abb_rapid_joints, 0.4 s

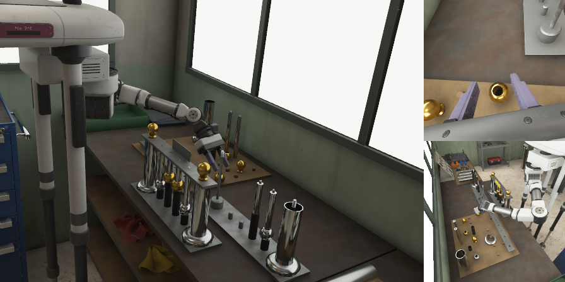R joints -64 83 102 117 75 43 38, 687 -123 901, 12 -70 -70, -99 -17 0, 53. Torso joints 683. Base. Camera -270 -1229 1563, 59 72 -36, 79 -60 9
MoveAbsJ [-63.9,83.3,102.4,117.4,75.4,42.7,38.3], vmax, fine, tool0;
g_MoveTo 53.3;
Set_torso [683.2];
Set_base [0.0,0.0,0.0];

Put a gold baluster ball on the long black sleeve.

MoveAbsJ [-63.9,81.6,104.7,116.5,77.1,41.5,39.4], vmax, fine, tool0;
